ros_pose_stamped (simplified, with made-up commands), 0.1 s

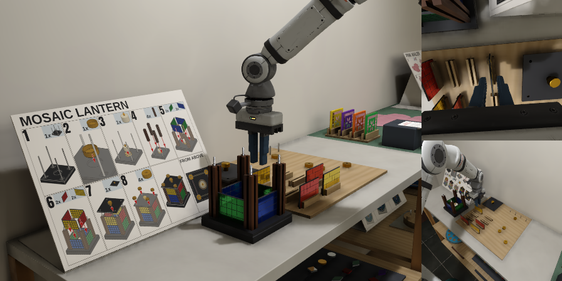R 651 119 92, 0 0 -100, 99 -15 0, 18. Camera 119 1107 423, 55 -80 -24, -83 -56 -2
pose: {position: {x: 0.6508, y: 0.1188, z: 0.0921}, orientation: {x: 0.757, y: 0.654, z: 0.001, w: 0.001}}
gripper: {position: 0.0178}

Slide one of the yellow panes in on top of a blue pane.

pose: {position: {x: 0.6499, y: 0.1192, z: 0.0793}, orientation: {x: 0.756, y: 0.654, z: 0.001, w: 0.001}}
